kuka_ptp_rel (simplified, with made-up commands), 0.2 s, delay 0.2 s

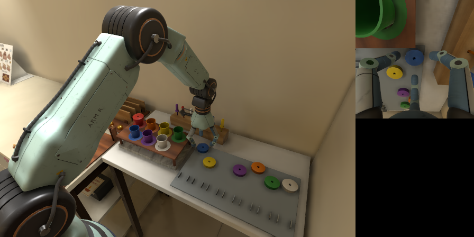R joints -2 40 90 -1 42 21, 536 15 57, 0 -1 -100, 95 -32 0, 67, tips 0 -42 147, 36 21 146, -36 21 147. Torso joints 275. Base. Camera 11 -340 644, 59 55 -60, 65 -76 -5

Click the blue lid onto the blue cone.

PTP_REL {A1 0.03, A2 1.69, A3 -0.13, A4 -0.03, A5 -1.59, A6 0.01}
GRIP(51.4)
SET_thumb({thumb_x 0.0, thumb_y 4.0, thumb_z 0.1})
SET_index({index_x -3.2, index_y -2.4, index_z -0.3})
SET_middle({middle_x 2.6, middle_y -2.4, middle_z 0.1})
